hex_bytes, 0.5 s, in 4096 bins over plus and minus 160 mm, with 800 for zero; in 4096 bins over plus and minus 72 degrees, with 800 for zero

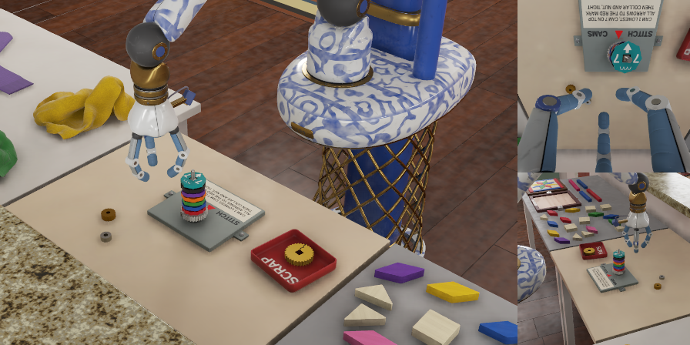R -178 836 1232, 0 100 0, 32 0 -95, 40, tips 0 -28 146, 25 14 146, -24 14 146. Base. Camera 980, 1 56 83, 100 -2 0

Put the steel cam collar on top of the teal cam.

3D67F4B6D800800800BFC80080F80A7EE7F88058047F37FE800800800
